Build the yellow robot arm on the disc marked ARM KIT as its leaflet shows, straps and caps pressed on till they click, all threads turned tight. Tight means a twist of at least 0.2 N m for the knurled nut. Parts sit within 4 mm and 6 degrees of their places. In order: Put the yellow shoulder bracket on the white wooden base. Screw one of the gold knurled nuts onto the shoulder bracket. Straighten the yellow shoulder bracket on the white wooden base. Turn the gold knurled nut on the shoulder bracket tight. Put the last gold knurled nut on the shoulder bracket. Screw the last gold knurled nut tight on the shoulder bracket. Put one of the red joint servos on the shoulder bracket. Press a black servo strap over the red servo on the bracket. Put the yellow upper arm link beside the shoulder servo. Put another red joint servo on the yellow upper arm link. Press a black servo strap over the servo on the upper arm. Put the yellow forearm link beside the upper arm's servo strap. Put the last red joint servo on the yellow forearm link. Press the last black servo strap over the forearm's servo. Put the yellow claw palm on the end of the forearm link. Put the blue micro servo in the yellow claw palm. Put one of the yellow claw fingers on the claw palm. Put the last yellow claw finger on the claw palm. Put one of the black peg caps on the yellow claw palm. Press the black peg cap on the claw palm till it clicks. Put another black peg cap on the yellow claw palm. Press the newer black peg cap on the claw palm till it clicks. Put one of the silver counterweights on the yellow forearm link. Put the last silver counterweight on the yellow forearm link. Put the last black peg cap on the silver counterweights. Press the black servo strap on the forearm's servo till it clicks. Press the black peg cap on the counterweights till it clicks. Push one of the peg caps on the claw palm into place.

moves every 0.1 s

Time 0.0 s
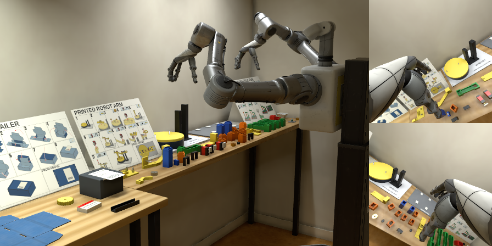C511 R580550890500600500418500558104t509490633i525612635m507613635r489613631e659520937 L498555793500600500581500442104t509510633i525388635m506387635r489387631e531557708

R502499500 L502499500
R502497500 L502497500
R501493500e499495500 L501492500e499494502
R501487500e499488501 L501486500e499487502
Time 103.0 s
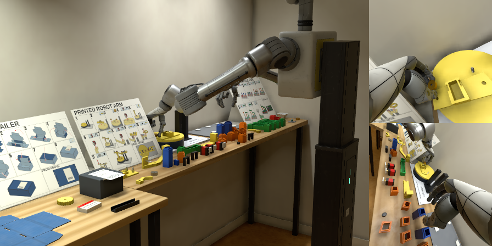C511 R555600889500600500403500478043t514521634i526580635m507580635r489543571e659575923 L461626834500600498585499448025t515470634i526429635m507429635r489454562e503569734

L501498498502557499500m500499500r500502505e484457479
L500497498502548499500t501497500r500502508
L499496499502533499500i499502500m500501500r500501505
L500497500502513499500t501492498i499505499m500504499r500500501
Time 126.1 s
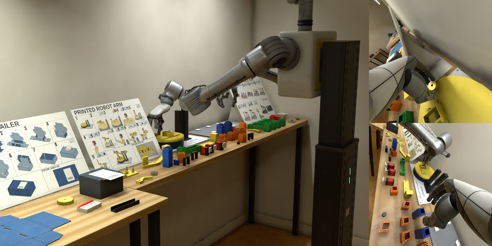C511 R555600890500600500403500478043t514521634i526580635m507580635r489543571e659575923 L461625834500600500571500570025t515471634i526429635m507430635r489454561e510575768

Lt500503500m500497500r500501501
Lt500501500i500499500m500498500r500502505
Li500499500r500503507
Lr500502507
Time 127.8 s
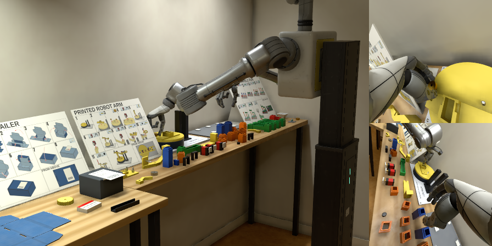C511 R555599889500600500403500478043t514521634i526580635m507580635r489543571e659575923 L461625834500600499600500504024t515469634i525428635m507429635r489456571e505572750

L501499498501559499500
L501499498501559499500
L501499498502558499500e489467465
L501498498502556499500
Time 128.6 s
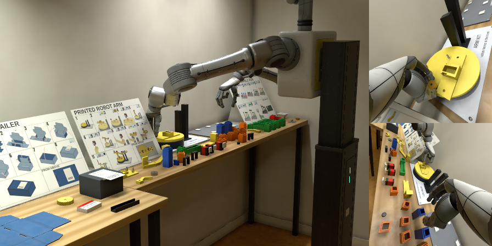C511 R555600890500600500403500478043t514521634i526580635m507580635r489543571e659575923 L461625833499600500531500405022t516467634i525427635m507430635r489457572e496547730

L502499499500476499500t500494498i500504499m500504498r500500497
L502499500500457500500t501488496i499508498m500508497r500500497
L501499501500446501500t501487496i499508498r500500497e513541514
L501499501501441501500t500488497m499508498r500500497
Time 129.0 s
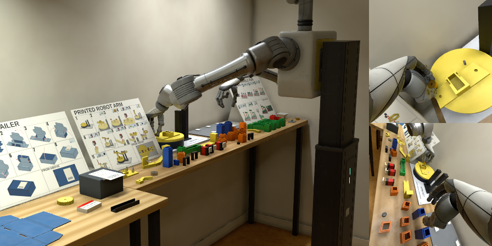C511 R555599889500600500402500478043t514521634i526580635m507580635r489543571e659575923 L461625833501600500582499443018t516465633i525429635m507432634r489457568e500559731

L501499501500441501500t500488497r500500497e510532541
L501500501499441501500t501487496i499507499r500500497
L500499501499441501500t501486496i499508499r500499497e512523559
L500498501499441501500t501485496r500499497
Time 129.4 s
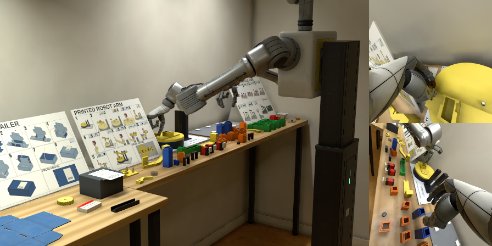C511 R555599890500600500403500478043t514521634i526580635m507580635r489543571e658575923 L461625834501600502596499527018t516466634i525431635m506434634r489456564e505572749

L500499500498447501500t500491498i499504499m500503499r500500499
L500499500498462501500t500497499i500500499m501500500r500501501e512504546
L501499499498481501500t500499500i500498500m500499500r500501502
L501499499499503501500t500499499m500499500
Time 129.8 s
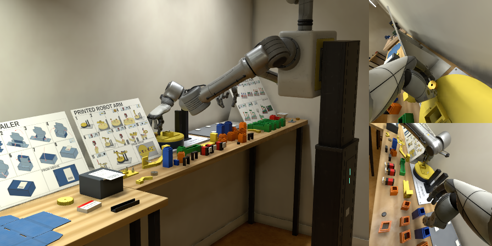C511 R555600890500600500403500478043t514521634i526580635m507580635r489543571e659575923 L461625834500600501575500566020t516468634i525429635m506432635r489457565e510575766

L500499499499524501500t500500499i500498500m500499500
L500499498500543500500m500499500e486490458
L500499498500554500500
L500499497500557500500t500499500i500501500e485479445
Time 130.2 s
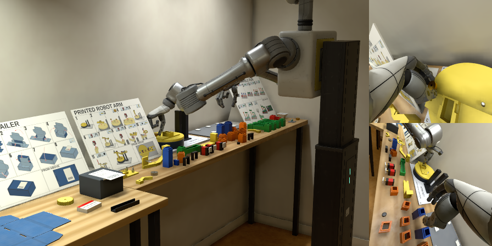C511 R555599889500600500403500478043t514521634i526580635m507580635r489543571e659575923 L461625834499600499600501506023t515469633i525428635m506431635r489457565e505572751

L501499498501558499500
L502499498501559499500
L501499498501558499500e490467464
L501498498502557498500
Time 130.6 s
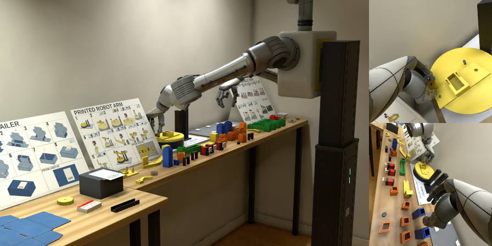C511 R555599889500600500402500478043t514521634i526580635m507580635r489543571e659575923 L461626834499600498569499428022t516468633i525429635m506431635r489457565e500559732

L501498499502551498500t500500501i500499500m501499500r500500506
L500497499502537499500t500501501i500501500m501501500
L500496499502520500500t500494499i500504499m500504499r500499503
L501497499501498499500t501488496i499507498m500507497r500499497
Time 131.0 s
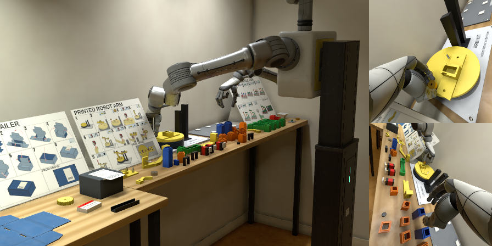C511 R555600890500600500403500478043t514521634i526580635m507580635r489543571e659575923 L461625834499600500530500405020t516466634i526429635m507431635r489456570e495546730

L502499499500477499500t501486495i499508498m500508497r500500497
L502499500500459500500t501487496i499509498m500508497r500500497
L502499501501447500500t500488496r500500497e512540513
L502499501501442501500t500488496
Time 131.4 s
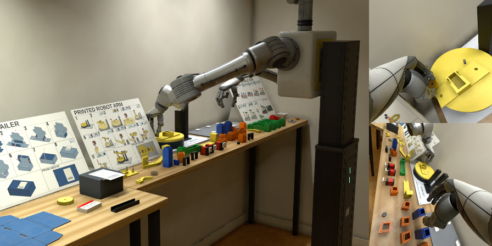C511 R555599889500600500403500478043t514521634i526580635m507580635r489543571e659575923 L461626833501600500581499441018t516465633i527430635m507433634r489456565e499558730

L502499503500441501500t501487496r500499497
L500499502499440501500t501487496r500499497e510528552
L501498502499440501500t501486496m499504499r500499497
L501498503499440501500t501486496i498506498
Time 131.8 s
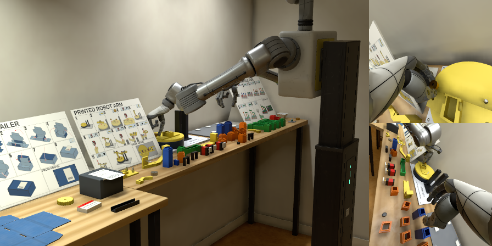C511 R555599889500600500403500478043t514521634i526580635m507580635r489543571e658575923 L461625833501600501597499525017t516467634i526431635m506437633r489455562e504571748

L500498504499445501500t501485496m500502499r500499498e515513563
L500499503498459501500t501486496e511504550
L500498501498475501500t501487496i500503499r500499499
L500498500499488501500t501487496m500505498
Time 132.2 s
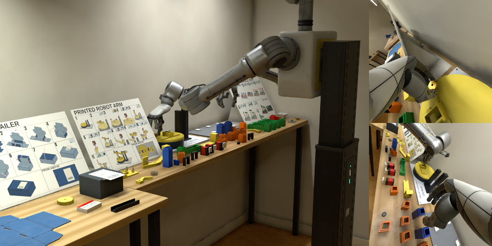C511 R555600890500600500403500478043t514521634i526580635m507580635r489543571e658575923 L462625834501600501572499569019t516467634i526432635m507434634r489454560e509575766

Lt501486496i499504499m500506498
Lt501486496
Lt501485496
Lt501485496i499505499m499507498
Lt501485496m499507497
L499498501t501485496
L499496501t501485495
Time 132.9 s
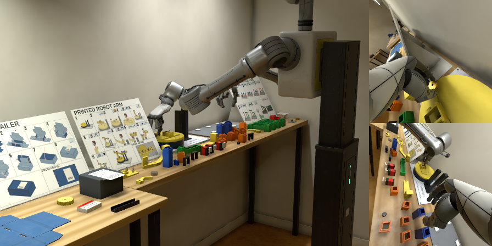C511 R555599890500600500403500478043t514521634i526580635m507580635r489543571e659575923 L462625834500600500571500570018t516467634i526432635m506435634r489454560e510575768

L499494501t501485495
L498492501t501485495
L501499499500500500500t501485495
L500500500t501485495
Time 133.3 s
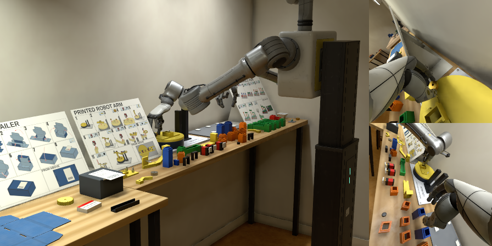C511 R555599890500600500403500478043t514521634i526580635m507580635r489543571e659575923 L462625834500600500572500570017t516467633i526431635m506436633r489454560e509575767

Lt501485496i499507498m500506498
Lt501485496i499508498
Lt501485496
Lt501485496
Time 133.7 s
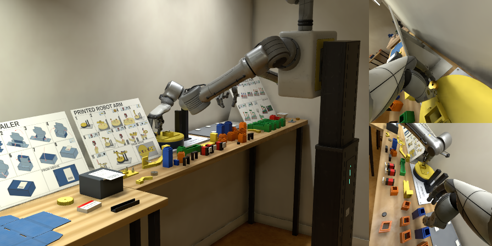C511 R555599890500600500403500478043t514521634i526580635m507580635r489543571e659575923 L462625834500600500572500570017t516467634i526432635m506436633r489454560e510575768

L500499499t501484496i499507498
Lt501484496
Lt501484495
Lt501484495
Lt501484495
Lt501484495
L500499499t501484495
Lt501484495
Lt501484495
Lt500490497i499505498m500504498
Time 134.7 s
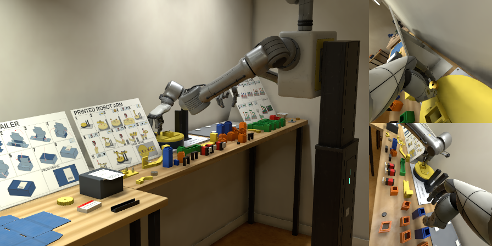C511 R555600890500600500403500478043t514521634i526580635m507580635r489543571e659575923 L462625834500600500572500570016t516467634i526432635m506436634r489454560e509575768

Lt500498500i500501500m500501500
Lt500501500i500499500m500499500
hold
Li500499500m500499500
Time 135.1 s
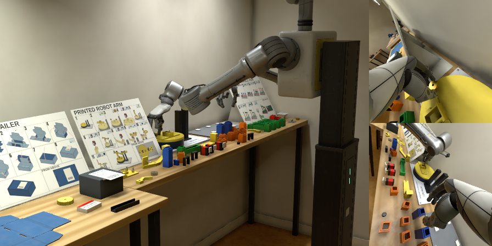C511 R555600890500600500403500478043t514521634i526580635m507580635r489543571e659575923 L462625834500600500571500570020t515469634i526430635m506435634r489454560e509575768

Lt500500499i500499500m500499500
Lt500503500i500496500m500496500
Lt499504500i500496500m500492501r500502504
Lm501492501r500501506
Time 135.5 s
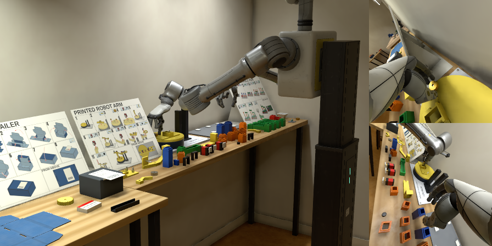C511 R555600890500600500403500478043t514521634i526580635m507580635r489543571e659575923 L462625834500600500571500570028t515472634i526426635m506429634r489455562e509575768

Lr500501507
Li499500500r500501506
L500500500r500501505
L499500500501499501500r500501503
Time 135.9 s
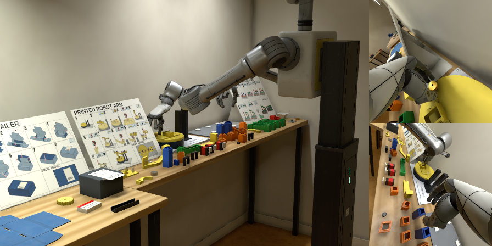C511 R555599890500600500403500478043t514521634i526580635m507580635r489543571e659575923 L461625834500600500571500570031t515473634i525426635m507426635r489456570e510575768

hold
L501500499500500500500
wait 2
Lt500498500i500502500m500502500
L500499499500501500500t500497500i500501500m500501500
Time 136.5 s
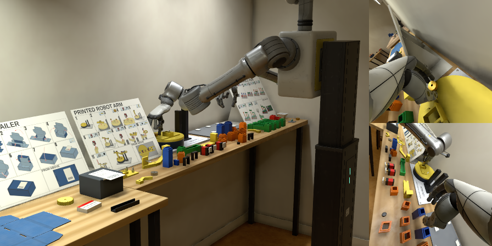C511 R555600890500600500403500478043t514521634i526580635m507580635r489543571e659575923 L461625834500600500571500570029t515472634i525427635m507427635r489457571e510575768

L500499499500510500500t501492498i500503499m500503499r500500499
L501499499500523500500t500499500i500501500m500501500r500500501
L501499498500539500500t500496499i500502500m500502500r499500500
L500499498501552500500t500491498i500504499m500504499r500500497e484485447
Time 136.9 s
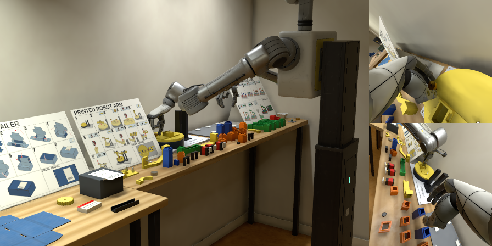C511 R555600890500600500403500478043t514521634i526580635m507580635r489543571e659575923 L461625834500600499594500534023t516468633i525429635m507429635r489457571e507574759

L500499497501557500500t501487496i499506498m500506498
L501499497501558499500t499504501i500498501m500499501r500500501
L500499497501559499500t499505501m500497501r500500503e489473452
L500499497501559499500t499506501i500497501m500497501
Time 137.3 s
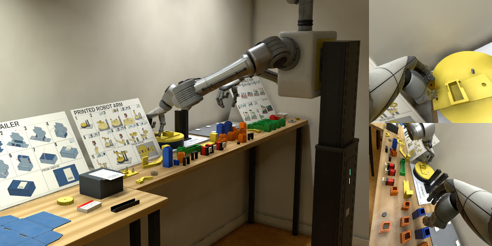C511 R555600889500600500403500478043t514521634i526580635m507580635r489543571e659575923 L461626834500600498586499449026t515470634i525428636m507428635r489457571e501564736

L501498498502557499500t500502501i500499500m500499501e488462473
L501497498502554499500t500499500i500502500m500501500
L499496498502542499500t501495500i500505500m500505500
L498496499502526499500t501494499i500503499m500503499
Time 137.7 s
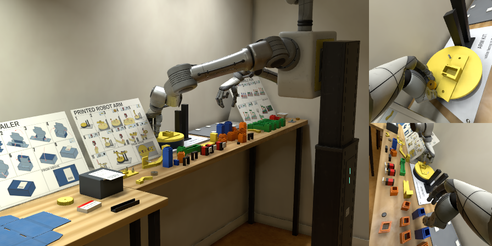C511 R555600889500600500402500478043t514521634i526580635m507580635r489543571e659575923 L461626834499600499533499406023t515469634i526429636m507430636r489457571e496547730

L500497499501504499500t501490497i499505498m500504498r500500497
L501498499501484500500t501486496i499508497m500506497
L502499499500464500500t501487496r500500497
L502498500500449500500t501487496i499509498m499507498r500500497
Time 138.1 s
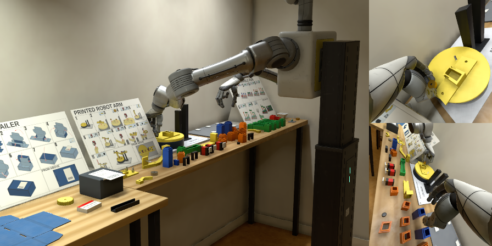C511 R555599889500600500403500478043t514521634i526580635m507580635r489543571e659575923 L461626833501600499562499421019t516465633i526430635m507430635r489457568e497552729

L501498501501442501500t501487496r500500497e512540522
L500499501500441501500t500488496i498507498m499509497r500500497
L499499500499441501500t500488496r500499497
L499499499499440501500t501486496m500506497r500499497e511525556
